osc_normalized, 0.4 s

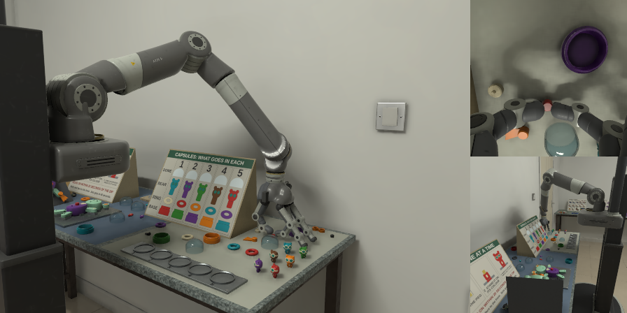R 570 -242 14, 0 -1 -100, 8 -100 1, 7, tips 0 -18 158, 30 119 162, 0 13 160, -30 119 162. Base. Camera -376 -929 441, 73 67 -15, 67 -74 1

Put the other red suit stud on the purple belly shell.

[-0.001, 0.003, 0.129, 0.000, 0.000, 0.000, 0.95, 0.000, 0.000, 0.000, 0.000, 0.000, 0.000, 0.000, 0.000, 0.000, 0.000, 0.015, -0.014, 0.000, 0.000, 0.000]
